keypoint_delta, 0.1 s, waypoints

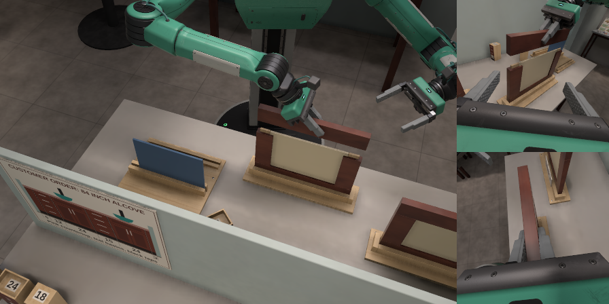R 231 897 784, 65 72 -26, -37 0 -93, 19. L 437 905 843, -91 24 -35, -36 0 93, 110. Base. Camera 1177, -1 79 62, 100 1 0

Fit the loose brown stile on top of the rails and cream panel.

R500500502492500480505500515 L500499499499502502498502502 B500500500
